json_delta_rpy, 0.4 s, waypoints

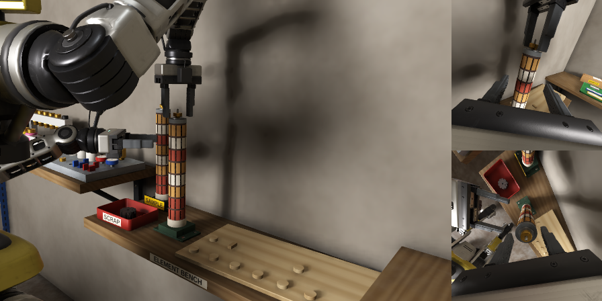R 465 -49 333, 0 0 -100, 90 -45 0, 56. L 425 9 256, 55 -83 1, -83 -55 2, 72. Base. Camera -305 -626 442, 85 48 -21, 50 -87 3

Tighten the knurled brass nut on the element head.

{"right": {"position": {"x": -0.8, "y": 0.3, "z": 17.2}, "rotation": {"roll": 0.0, "pitch": 0.1, "yaw": -0.2}}, "left": {"position": {"x": -4.5, "y": 7.2, "z": 0.0}, "rotation": {"roll": 0.0, "pitch": -0.5, "yaw": -0.4}}, "base": {"forward": -0.3, "left": 0.0, "turn_left": 0.0}}
